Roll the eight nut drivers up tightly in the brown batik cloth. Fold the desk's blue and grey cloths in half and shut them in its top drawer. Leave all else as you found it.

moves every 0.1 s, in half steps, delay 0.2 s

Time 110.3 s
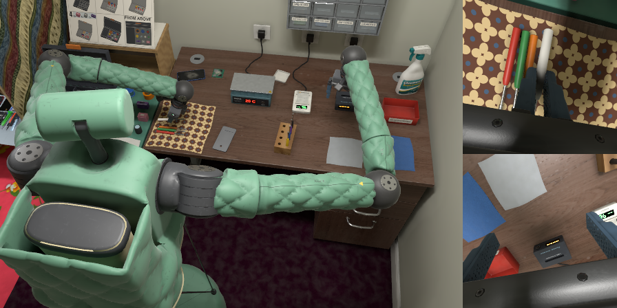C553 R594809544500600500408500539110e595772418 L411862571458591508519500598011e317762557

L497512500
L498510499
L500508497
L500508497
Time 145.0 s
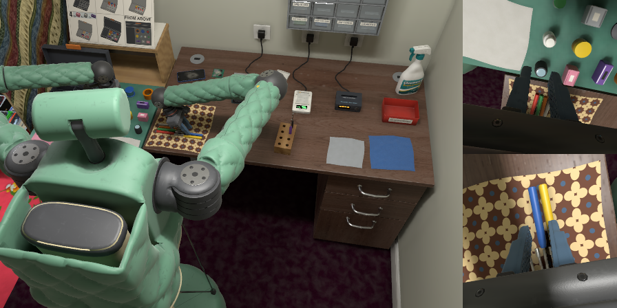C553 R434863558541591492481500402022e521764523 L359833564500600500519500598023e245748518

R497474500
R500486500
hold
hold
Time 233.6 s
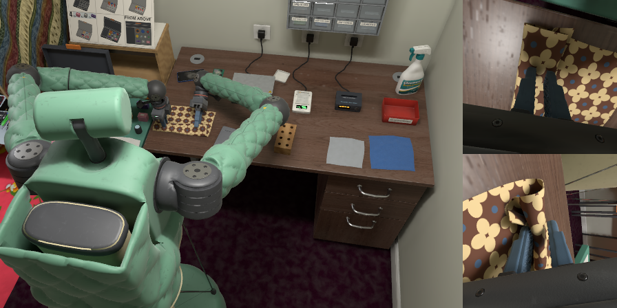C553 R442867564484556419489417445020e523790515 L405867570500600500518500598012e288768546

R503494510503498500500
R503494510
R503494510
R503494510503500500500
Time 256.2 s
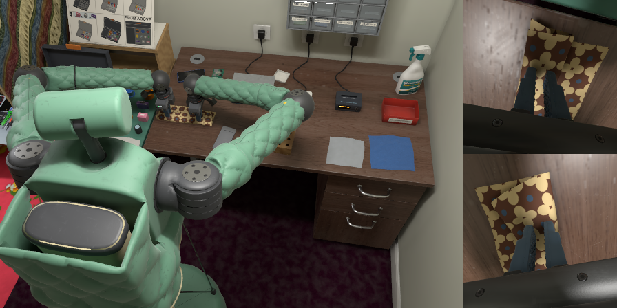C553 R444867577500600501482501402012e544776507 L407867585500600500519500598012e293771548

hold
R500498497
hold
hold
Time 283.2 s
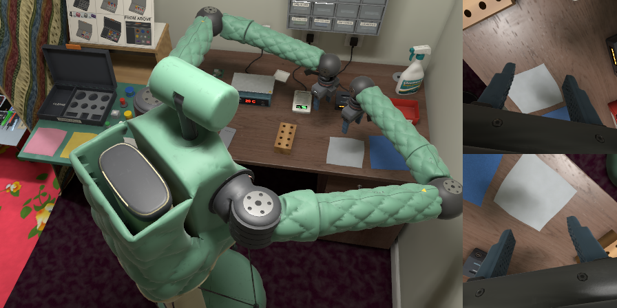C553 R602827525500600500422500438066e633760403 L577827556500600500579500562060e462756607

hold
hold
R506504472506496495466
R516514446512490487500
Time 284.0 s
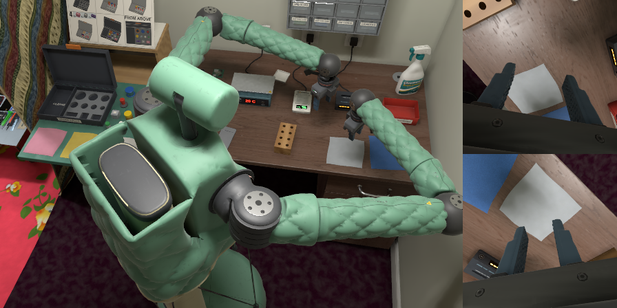C553 R606831513510599511428515433032e634761386 L577827556500600500579500562060e462756607

R519516442514488485500e497504425
R516514442514490485500e493510427
R518514441514490485500e490510420
R518516441515490486500e486510422
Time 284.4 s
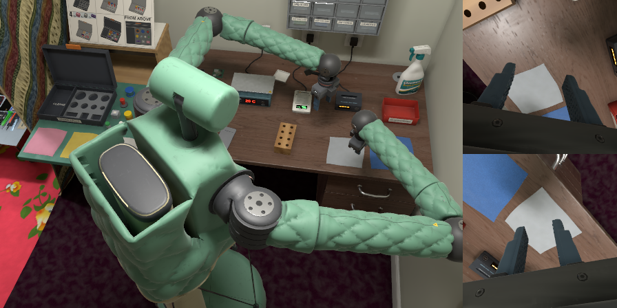C553 R610835500519595523436530429032e633762368 L577827556500600500579500562060e462757607

R516516442514490485500
R518518443514488485500
R517518451515488486500
R515522456514490485500
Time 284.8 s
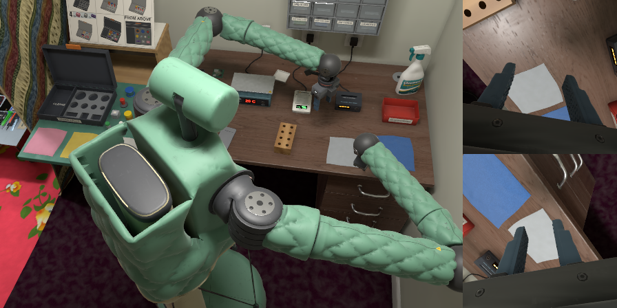C553 R615839488527590535446544428032e630763349 L578827556500600500579500562060e462757607

R511528466512492487500
R511532473511492488500
R511536483510492490500
R510538487510492490500
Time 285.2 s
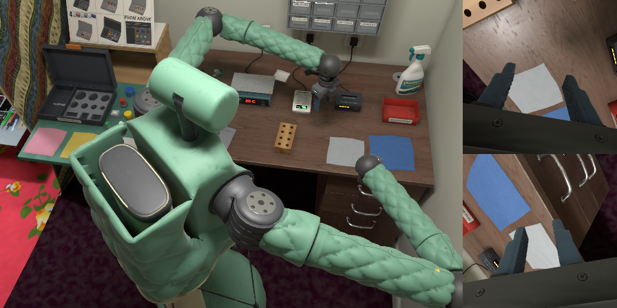C553 R618846479532583546456556430032e625766335 L578827556500600500579500562060e462757607

R510540490510492490500
R510540490511492488500
R509540492511492488500e492522494
R509542492510492490500
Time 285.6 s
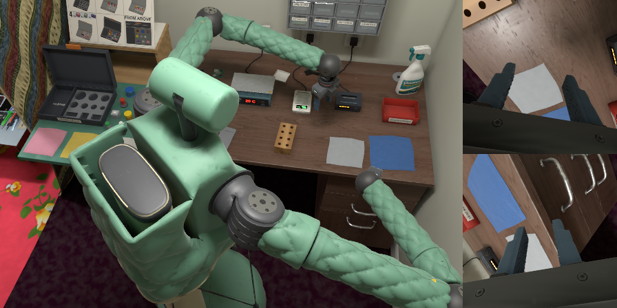C553 R621855477535576554465564432032e622771330 L578827556500600500579500562060e462757607

R509542492510492490500
R510540493511494488500
R509540492511494488500
R509540492510492490500
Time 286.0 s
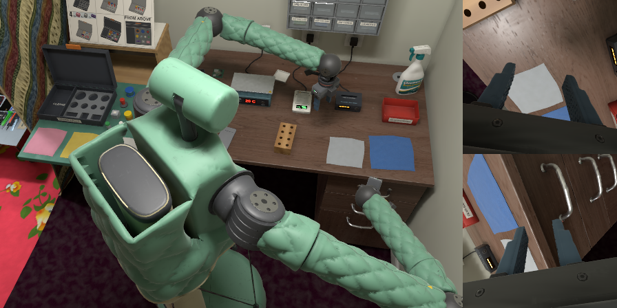C553 R624865475538569562474572436032e619777326 L578827556500600500579500562060e462757607

R509540492510492490500
R509542492511492488500
R507540490511492488500
R507538490508492489500
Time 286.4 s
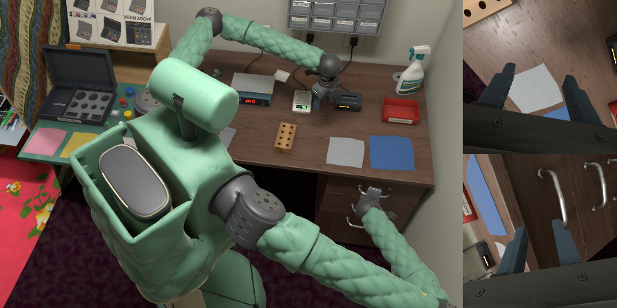C553 R626875473539560570484579441032e615784323 L578827556500600500579500562060e462757607

R504522495505496494500
hold
hold
hold
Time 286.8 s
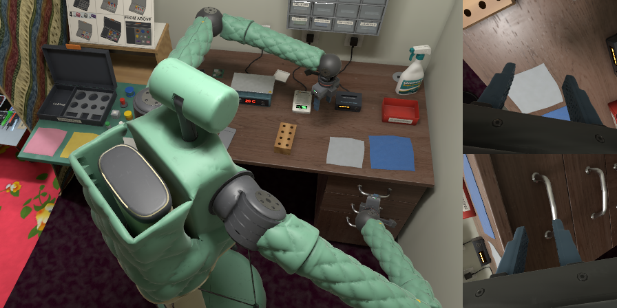C553 R627881472539556573490582443032e613788322 L578827556500600500579500562060e462757607

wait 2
R502510507
R505522516e507520530
R504526521e509520534
R505524519
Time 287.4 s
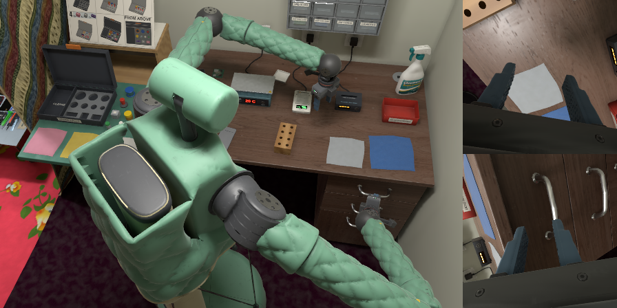C553 R628883473539556573490582443032e613790324 L578827556500600500579500562060e462757607

R507524518501500498500
R505524516
R505522516
R505522519
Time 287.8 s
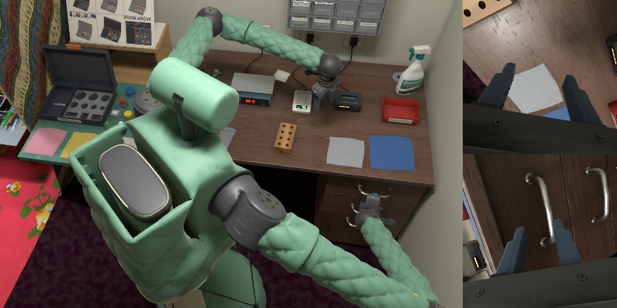C553 R630889478539555574490582444032e613795329 L578827556500600500579500562060e462757607

R505524519
R505522516
R504516518
R506512515
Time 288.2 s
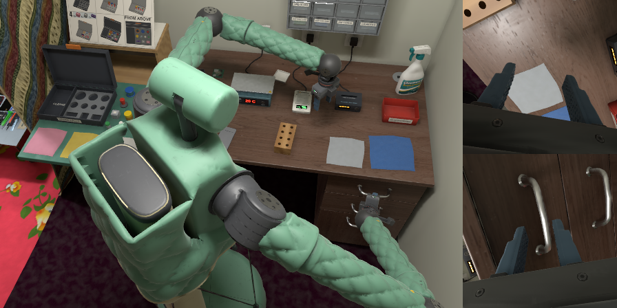C553 R631895482539555574490582444032e613800333 L578827556500600500579500562060e462757607

R506508515
R506508515
R506508515
R506508515
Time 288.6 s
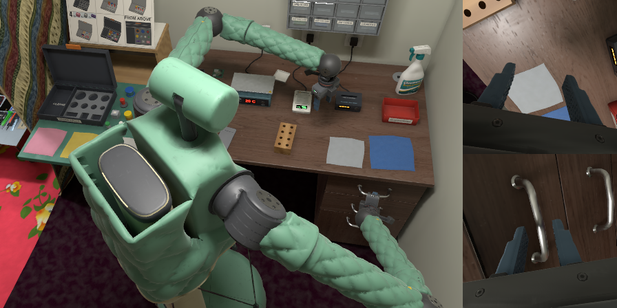C553 R633898485539555574490582444032e613802337 L578827556500600500579500562060e462757607

R506506515
R506506515
R505508516
R505508514
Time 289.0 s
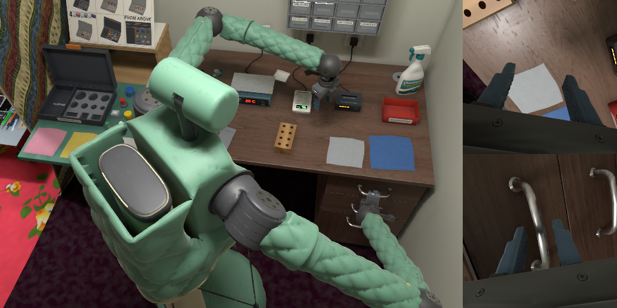C553 R635901489539555574490582444032e613804340 L578827556500600500579500562060e462757607

R502502507
R499498502
hold
hold
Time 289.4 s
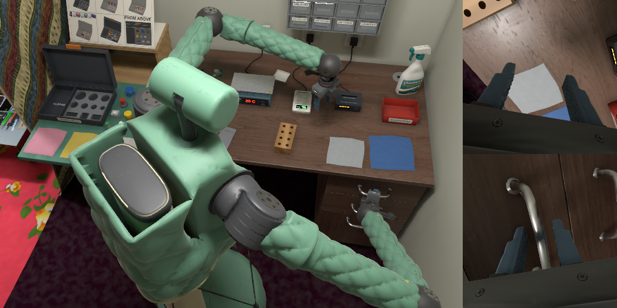C553 R636902491539555574490582444032e613805342 L578827556500600500579500562060e462757607

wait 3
R499496502
hold
hold
R497498500
hold
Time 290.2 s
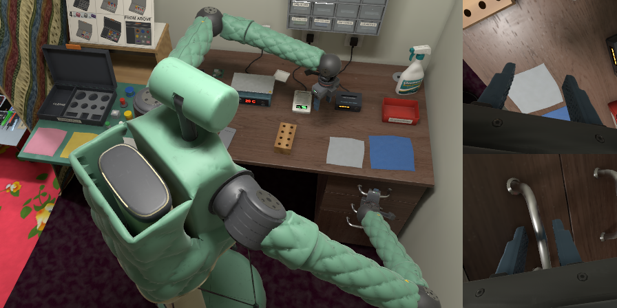C553 R636902491539555574490582444032e614805343 L578827556500600500579500562060e462757607

R497496500500500500468
hold
hold
hold
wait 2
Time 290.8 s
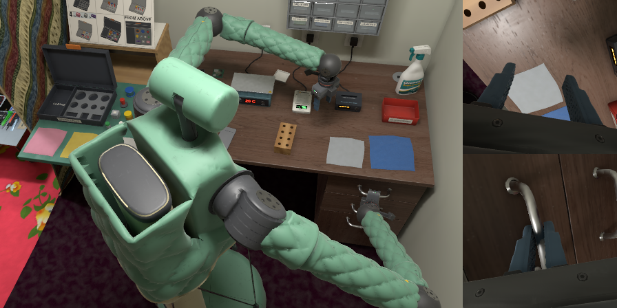C553 R636903491539555573490582444011e613806343 L578827556500600500579500562060e462757607

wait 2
R498494499
R496494495e506496509
R496494492
R495494486500498497500
R495494484
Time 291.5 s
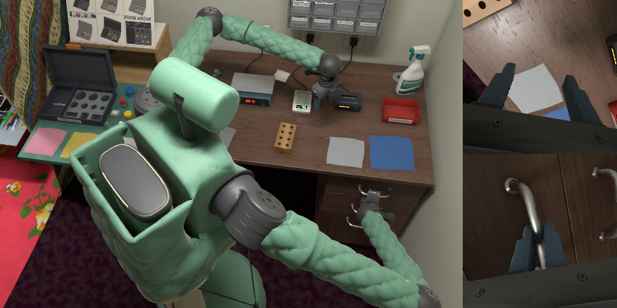C553 R636903491539555573489582444011e614805343 L578827556500600500578500562060e462757607

R495494484
R493496482
R493496480
R493496480
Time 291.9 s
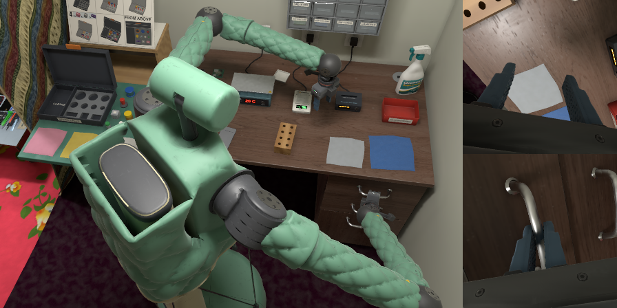C553 R636903490539555574490582444011e614805341 L577827556500600500578500562060e462757607

R495496481
R495496481
R495496484497498498500
R495496486
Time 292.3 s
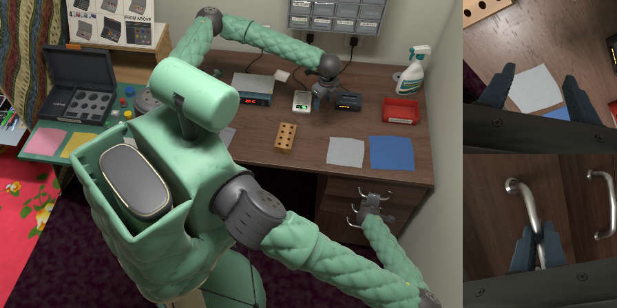C553 R635903487539555574490582444011e613804339 L578827556500600500579500562060e462757607

hold
hold
hold
R495496486
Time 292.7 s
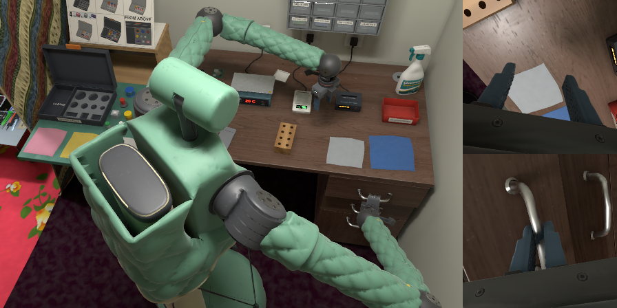C553 R635903485539555573490582444011e613804338 L578827556500600500579500562060e462757607

R494496478
R492496474
R492496474
R492496474
R492496474
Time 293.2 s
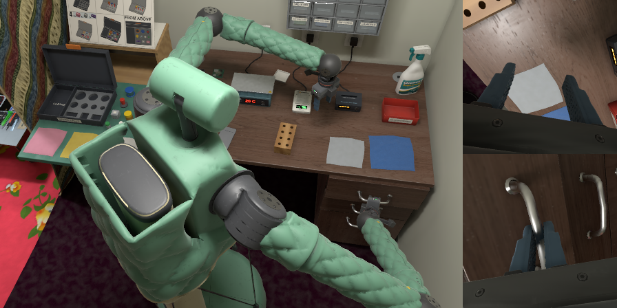C553 R634903482539555573490582444011e612803335 L578827556500600500579500562060e462757607

R491496468
R490496460
R490496457
R490496457
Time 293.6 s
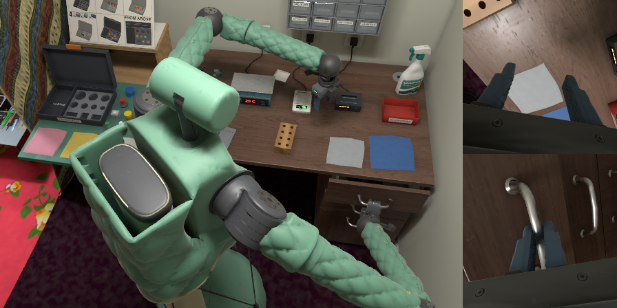C553 R633903477539555573490582444011e610802329 L578827556500600500579500562060e462757607

R489496459500500497500
R490496457
R490496457
R490496457
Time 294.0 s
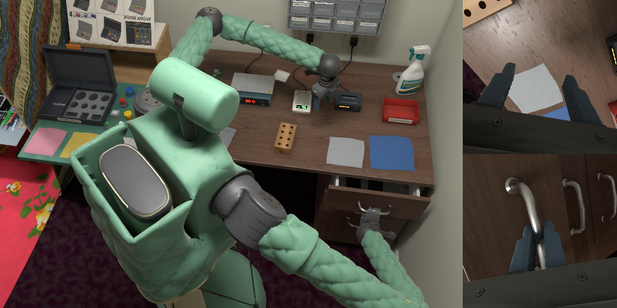C553 R632903468540555574490582444011e607800322 L578827556500600500579500562060e462757607

R489496459
R490496460
R489496459
R490496457e496484482
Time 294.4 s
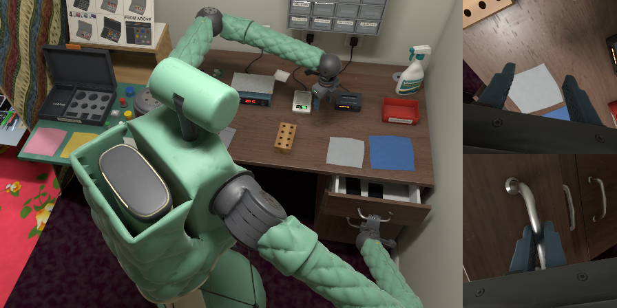C553 R630902460540555574490582444011e605798316 L578827556500600500579500562060e462757607

R490496457e496484482
R489496459
R490496460
R489496459
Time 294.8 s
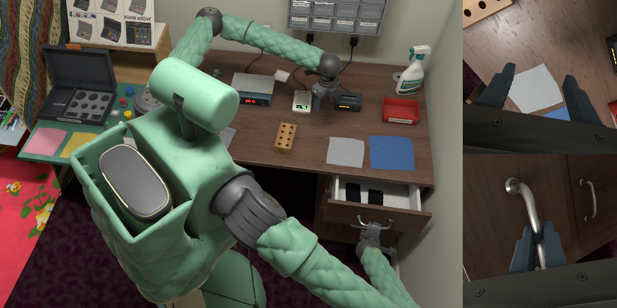C553 R629902452540555574490582444011e602795310 L578827556500600500579500562060e462757607

R489496459
R490496457
R489496459
R489496459
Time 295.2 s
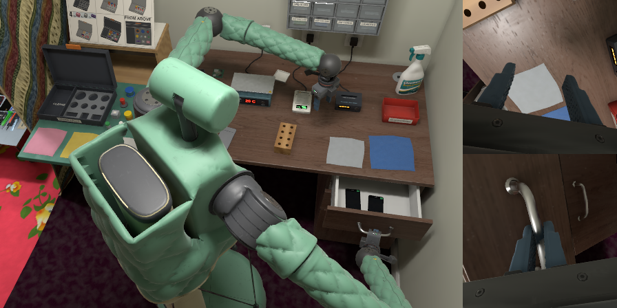C553 R627902444540555574490582444011e600792304 L578827556500600500579500562060e462757607

R489496459
R490496457
R490496460
R490496460
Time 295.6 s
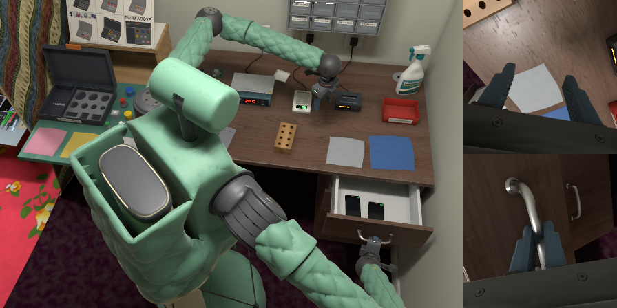C553 R626902435540555574490582444011e597789299 L578827556500600500579500562060e462757607

R491496468
R493496477
R495496481
R493496480
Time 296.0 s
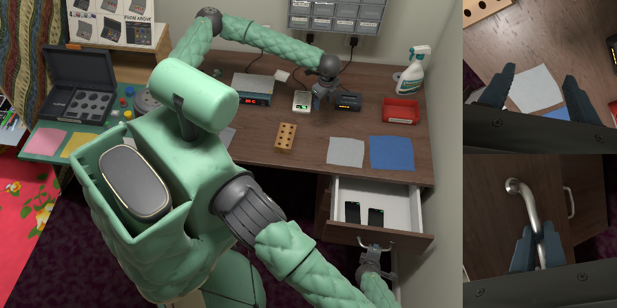C553 R624902429540555574490582444011e595786296 L578827556500600500579500562060e462757607

R493496480
R493496482
R495496486
hold
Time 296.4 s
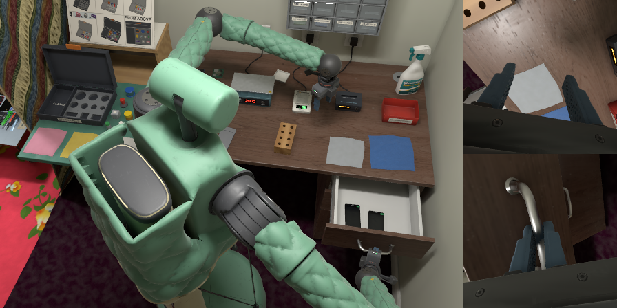C553 R624902425540555574490582444011e594785294 L578827556500600500579500562060e462757607

hold
hold
R495496494
R496496489
R494496485
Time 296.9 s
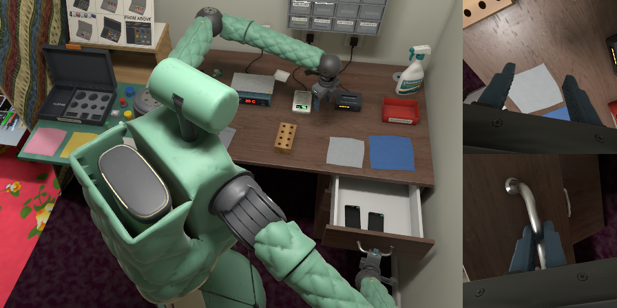C553 R624902425540555573490582444011e594784294 L578827556500600500579500562060e462757607

R493496482
R493496482
R495496484
R494496485
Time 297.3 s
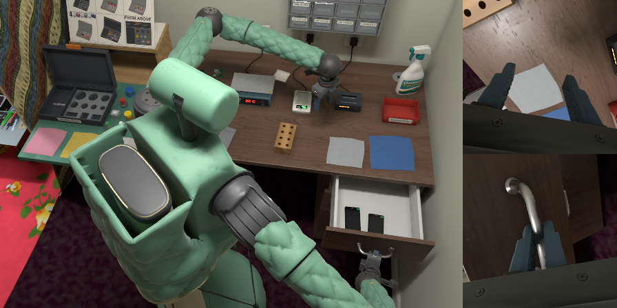C553 R623902422540555573490582444011e593783292 L578827556500600500579500562060e462757607

R494496485
R494496485
R495496484
R495496484
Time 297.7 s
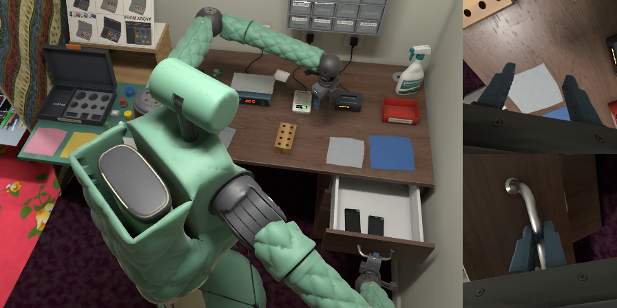C553 R623902420540555573490582444011e593782291 L578827556500600500579500562060e462757607

R494496485
R494496485
R494496485
R495496484
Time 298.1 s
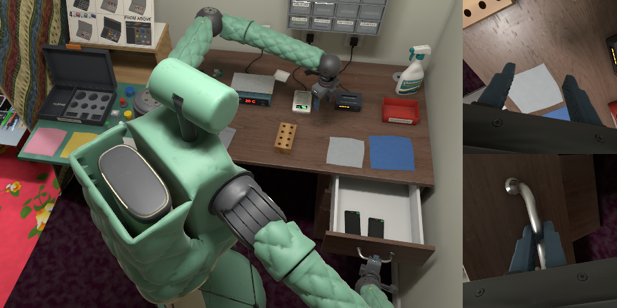C553 R622902417540555573490582444011e592781290 L578827556500600500579500562060e462757607

R495496484
R495496484
R494496485
R495496486
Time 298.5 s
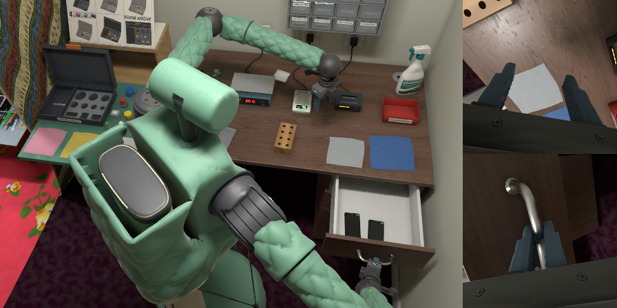C553 R622902415540555573490582444011e592779289 L578827556500600500579500562060e462757607

R495496486
R494496485
R495496484
R495496484
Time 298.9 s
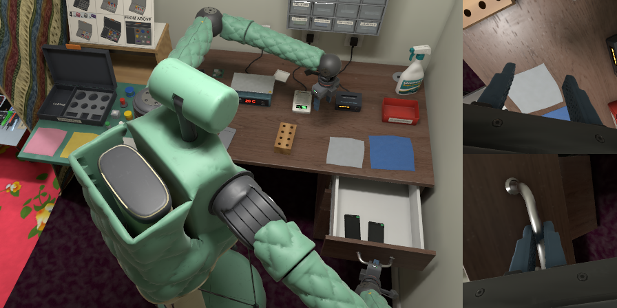C553 R621902413540555573490582444011e591778288 L578827556500600500579500562060e462757607

R495496484
R494496485
R494496485497498498500
R495496484
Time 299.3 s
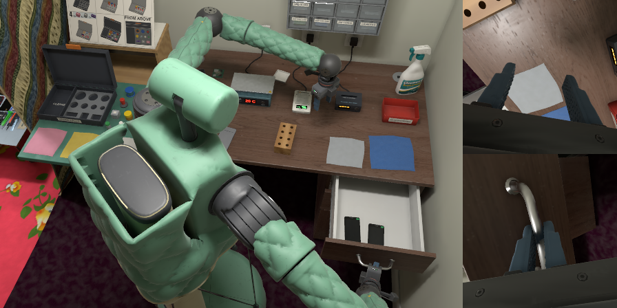C553 R621902410540555573490582444011e591777287 L578827556500600500579500562060e462757607

R495496484
R495496484
R495496486
R495496486
